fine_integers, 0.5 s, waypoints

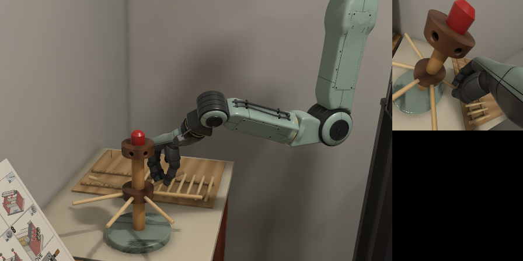R 505 126 136, 5 0 -100, 85 -52 5, 5, tips 19 45 148, 30 69 150, 8 68 149, -14 51 68. Camera 246 1213 712, 15 -92 -36, -98 -17 3
50519,12623,13609,27151,15197,660,454,1937,4488,14810,3009,6861,14973,775,6844,14916,-1356,5142,6752

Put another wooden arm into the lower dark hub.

50705,12811,13584,26995,15167,634,0,2042,5992,14308,2868,5983,14671,725,6110,14597,-1351,5057,6801
